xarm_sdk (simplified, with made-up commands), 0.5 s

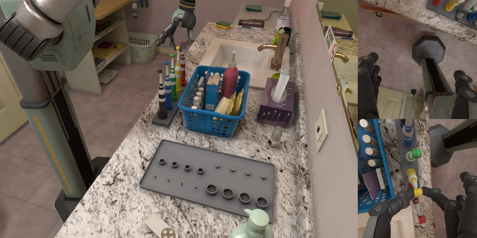R 477 72 239, -20 -11 -97, -95 27 16, 6, tips 0 -12 143, 23 79 145, 0 12 146, -23 79 145. L 300 207 345, 0 0 -100, 0 -100 0, 126, tips 0 76 145, 23 -74 147, 0 -74 147, -23 -74 147. Base. Camera 539 -893 670, -5 76 -64, 100 6 0
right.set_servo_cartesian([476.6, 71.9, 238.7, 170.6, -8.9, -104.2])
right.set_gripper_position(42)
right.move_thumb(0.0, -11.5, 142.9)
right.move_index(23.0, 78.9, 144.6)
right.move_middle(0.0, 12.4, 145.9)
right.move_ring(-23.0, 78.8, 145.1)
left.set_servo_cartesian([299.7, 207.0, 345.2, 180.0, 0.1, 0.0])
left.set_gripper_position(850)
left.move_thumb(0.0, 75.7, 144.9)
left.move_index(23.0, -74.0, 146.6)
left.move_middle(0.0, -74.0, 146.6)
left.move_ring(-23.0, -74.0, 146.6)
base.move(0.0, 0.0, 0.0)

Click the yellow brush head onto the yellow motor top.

right.set_servo_cartesian([476.2, 70.6, 224.7, 170.3, -9.1, -104.2])
right.set_gripper_position(0)
right.move_thumb(0.0, 14.5, 127.9)
right.move_index(23.0, 78.6, 144.6)
right.move_middle(0.0, -30.6, 115.9)
right.move_ring(-23.0, 78.6, 145.2)
left.set_servo_cartesian([300.6, 207.4, 345.0, 180.0, 0.1, 0.0])
base.move(0.1, -0.1, 0.0)
